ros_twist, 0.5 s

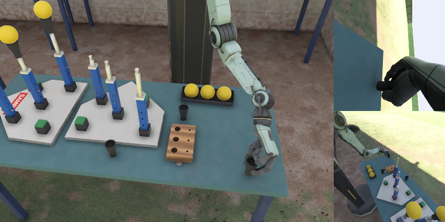R 738 24 61, 26 -62 -74, 92 38 0, 26, tips 19 30 148, 32 74 149, 7 78 150, -13 49 70. Base. Camera 1287 -387 991, -70 11 -71, 19 98 -3

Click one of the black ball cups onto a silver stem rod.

twist: {linear: {x: -0.048, y: -0.230, z: 0.090}, angular: {x: -0.03, y: 0.01, z: -0.40}}
gripper: {position: 0.011}
thumb: {thumb_x: 0.000, thumb_y: 0.000, thumb_z: 0.000}
index: {index_x: 0.000, index_y: 0.000, index_z: 0.000}
middle: {middle_x: 0.000, middle_y: 0.000, middle_z: 0.000}
ring: {ring_x: 0.000, ring_y: 0.004, ring_z: -0.001}
cmd_vel: {linear: {x: 0.000, y: 0.000}, angular: {z: 0.000}}
